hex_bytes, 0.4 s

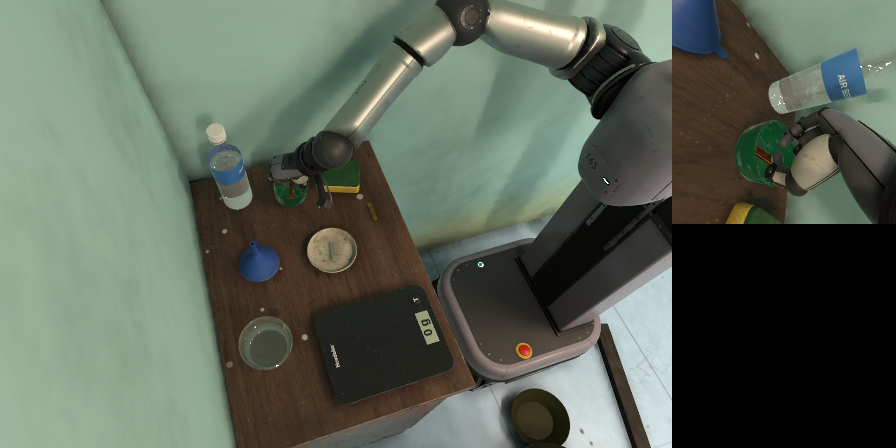R -99 813 554, 4 97 23, -99 0 17, 3, tips 15 27 91, 15 49 92, 5 37 57, -8 35 51. Camera 857, 0 87 49, 100 0 0

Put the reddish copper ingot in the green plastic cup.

72E7584E282D8298ACB877F27857F27E78A27F18007F38518007F1841
